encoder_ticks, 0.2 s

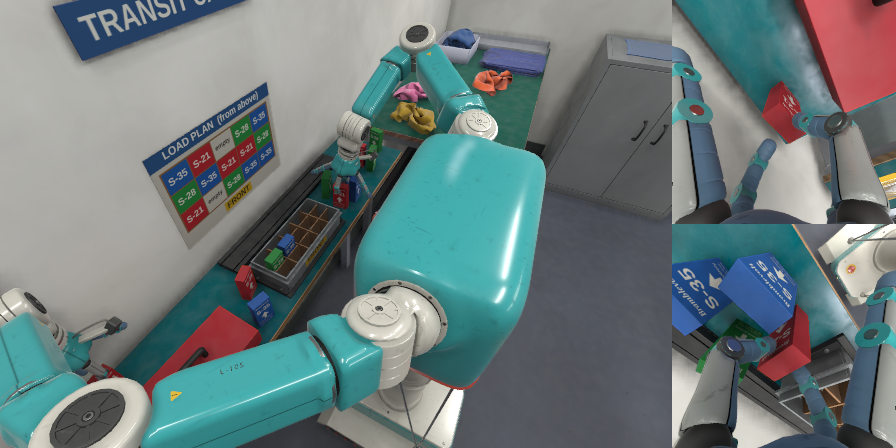R joints 103 69 -106 135 -98 62 172, 364 -227 81, 17 1 -98, -8 100 0, 25, tips 0 -19 123, 94 0 111, 0 19 123, -96 0 108. L joints 84 76 -90 72 -75 79 -155, 521 495 105, 1 -1 -100, -97 -23 -1, 27, tips 0 20 123, 94 0 111, 0 -20 123, -93 0 112. Torso joints 428. Base. Camera -2 472 744, 33 -60 -73, -88 -47 -2
3222,2837,847,3584,933,2750,4006,25,0,-19,123,94,0,111,0,19,123,-96,0,108,3009,2914,1027,2868,1200,2947,281,27,0,20,123,94,0,111,0,-20,123,-93,0,112,428,0,0,2048

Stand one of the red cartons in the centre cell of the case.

3222,2837,847,3584,933,2749,4006,6,0,-15,123,96,0,108,0,14,123,-96,0,109,3009,2913,1027,2868,1200,2947,281,27,0,20,123,97,0,108,0,-20,123,-96,0,108,428,0,0,2048
